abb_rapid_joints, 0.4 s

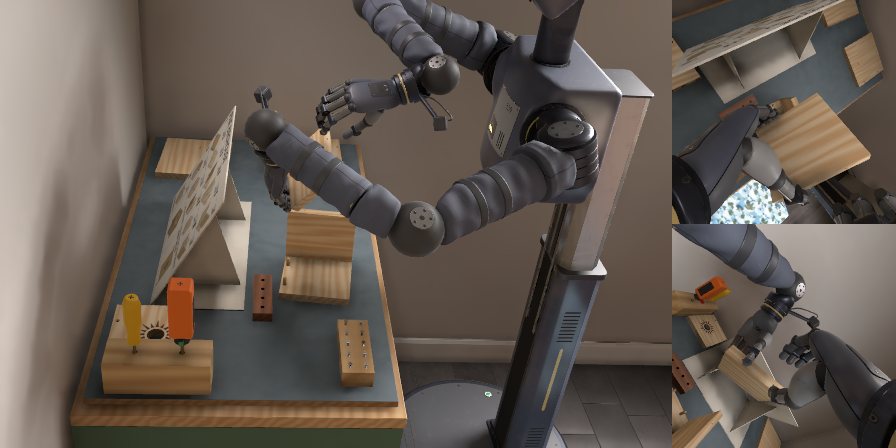R joints 112 2 -91 115 46 -103 79, 471 79 395, 54 -26 -80, 82 40 42, 45, tips 15 17 124, 21 77 125, 4 76 125, -13 78 122, -27 79 109. L joints 74 28 -55 72 102 -104 49, 518 95 295, -80 -37 -47, -58 30 76, 96, tips 15 19 120, 21 -113 120, 4 -111 123, -13 -111 119, -29 -105 102. Torso joints 801. Base. Camera 641 1447 1093, -11 -83 -55, -99 8 8
T_ROB_R: MoveAbsJ [111.8,2.5,-91.2,115.3,46.4,-103.3,78.7], vmax, fine, tool0;
T_ROB_R: g_MoveTo 44.7;
T_ROB_R: Set_thumb [15.3,16.8,124.5];
T_ROB_R: Set_index [21.0,76.6,125.3];
T_ROB_R: Set_middle [4.4,76.4,125.4];
T_ROB_R: Set_ring [-12.6,77.6,121.9];
T_ROB_R: Set_little [-27.5,79.0,109.3];
T_ROB_L: MoveAbsJ [73.6,28.0,-55.2,71.8,101.5,-104.3,49.5], vmax, fine, tool0;
T_ROB_L: g_MoveTo 96.0;
T_ROB_L: Set_thumb [15.1,18.6,119.8];
T_ROB_L: Set_index [20.8,-112.7,119.9];
T_ROB_L: Set_middle [3.7,-110.8,122.9];
T_ROB_L: Set_ring [-12.6,-111.5,119.3];
T_ROB_L: Set_little [-28.5,-104.7,101.9];
Set_torso [800.7];
Set_base [0.0,0.0,0.0];

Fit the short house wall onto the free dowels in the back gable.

T_ROB_R: MoveAbsJ [111.9,2.5,-91.1,115.3,46.4,-103.4,78.8], vmax, fine, tool0;
T_ROB_R: g_MoveTo 44.5;
T_ROB_R: Set_thumb [15.4,16.7,124.5];
T_ROB_R: Set_index [21.0,76.3,125.3];
T_ROB_R: Set_middle [4.3,76.8,125.4];
T_ROB_R: Set_ring [-12.6,77.4,121.8];
T_ROB_L: MoveAbsJ [74.3,27.2,-55.0,72.1,102.6,-104.9,55.7], vmax, fine, tool0;
T_ROB_L: Set_thumb [13.1,6.6,122.7];
T_ROB_L: Set_index [20.3,-100.7,123.9];
T_ROB_L: Set_middle [4.2,-102.6,124.4];
T_ROB_L: Set_ring [-12.1,-104.8,121.3];
T_ROB_L: Set_little [-28.5,-105.1,102.5];
